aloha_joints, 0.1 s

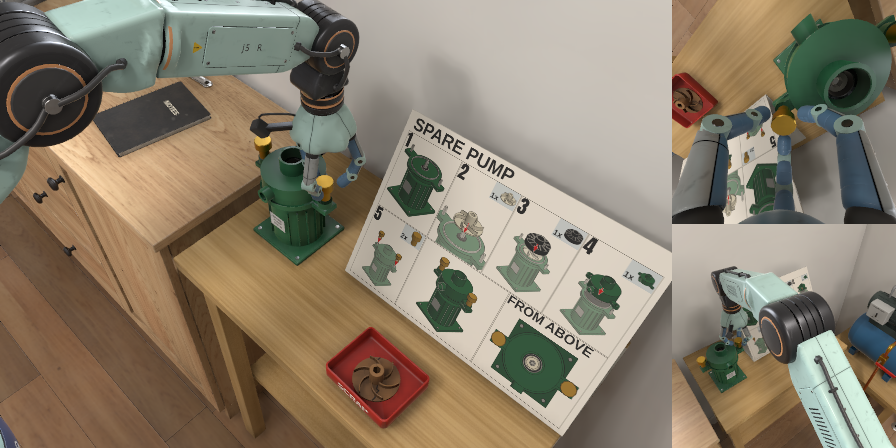R joints -7 43 61 -1 68 -28, 613 74 957, -1 0 -100, 82 57 -1, 37, tips 0 -26 147, 23 13 147, -23 14 147. Torso joints 257. Camera 274 -511 1625, 34 56 -75, 84 -54 -2
[-0.119, 0.742, 1.067, -0.019, 1.191, -0.483, 0.26, 0.000, -0.026, 0.147, 0.023, 0.013, 0.147, -0.023, 0.014, 0.147, 0.257]

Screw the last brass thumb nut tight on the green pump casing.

[-0.119, 0.742, 1.063, -0.019, 1.194, -0.997, 0.26, 0.000, -0.026, 0.147, 0.023, 0.013, 0.147, -0.022, 0.013, 0.146, 0.257]
